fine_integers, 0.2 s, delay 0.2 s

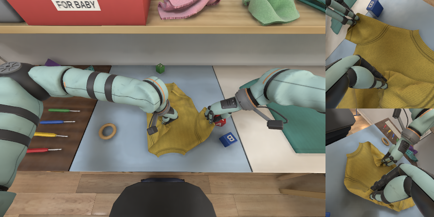R 409 -181 87, -1 0 -100, 13 99 0, 0, tips 13 31 106, 20 41 105, 5 41 107. L 420 -7 42, 0 30 -95, -29 91 29, 0, tips 11 -36 105, 15 -45 106, 4 -41 105. Base. Head 0 40. Camera 230 -1 449, 54 0 -84, 0 -100 0
40927,-18094,8746,-2115,-31289,56,0,1297,3079,10554,2003,4099,10523,534,4100,10670,42005,-747,4235,-4421,30287,4697,0,1146,-3634,10534,1496,-4477,10604,365,-4121,10477,0,0,0,3,6998

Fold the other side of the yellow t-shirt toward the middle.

40933,-18088,8749,-2115,-31290,66,0,1492,5255,9685,1610,2915,9983,426,3185,10170,42122,-1501,4007,-4326,30503,3861,0,1463,-5828,9696,1614,-3021,10063,411,-3689,10288,-1,0,0,17,6985
